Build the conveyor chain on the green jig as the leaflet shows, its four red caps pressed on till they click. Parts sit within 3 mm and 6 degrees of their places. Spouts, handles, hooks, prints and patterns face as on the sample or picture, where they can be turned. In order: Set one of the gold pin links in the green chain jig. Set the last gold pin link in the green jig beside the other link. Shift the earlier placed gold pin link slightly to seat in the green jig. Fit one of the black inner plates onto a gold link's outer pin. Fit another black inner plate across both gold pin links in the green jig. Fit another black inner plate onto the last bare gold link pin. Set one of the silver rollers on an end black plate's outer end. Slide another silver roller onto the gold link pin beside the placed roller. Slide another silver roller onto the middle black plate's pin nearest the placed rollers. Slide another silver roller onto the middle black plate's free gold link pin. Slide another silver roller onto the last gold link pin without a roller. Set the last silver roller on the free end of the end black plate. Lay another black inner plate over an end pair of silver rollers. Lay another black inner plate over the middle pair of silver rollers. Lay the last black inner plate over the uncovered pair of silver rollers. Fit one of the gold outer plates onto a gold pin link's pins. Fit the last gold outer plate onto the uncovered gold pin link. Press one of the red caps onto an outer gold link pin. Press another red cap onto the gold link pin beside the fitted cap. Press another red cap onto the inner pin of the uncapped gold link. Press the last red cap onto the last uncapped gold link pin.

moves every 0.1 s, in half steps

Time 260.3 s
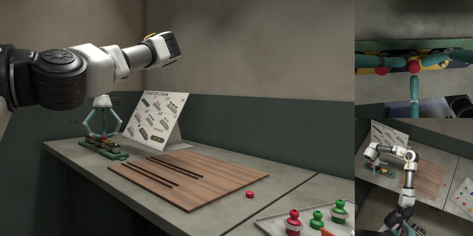C507 R421561510506599489522488403030t500478667i519510667m482511667e484469462

R500464496i501501501
R519450481t500499500
R554450452502500502500
R586462426e603528427
R607476409502500502500e621552410
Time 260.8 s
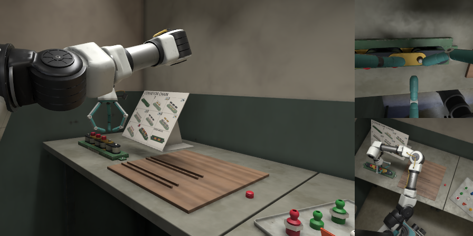C507 R430553502505599490522489403032t500477667i519511668m481511668e493468455

R613488404502500500500e621576402
R613496402502500500500
R611498402502500500500
R611502402502500500500
R607504405
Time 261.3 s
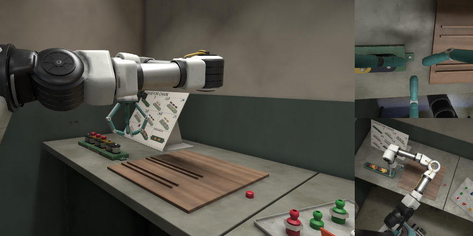C507 R451553485504600493522492403032t500477667i519511668m481511668e516489433

R596506415500500500500
R588506422e531628408
R579506429500500498500e527584406
R575504433500500498500e525544404
R573504437e525522400
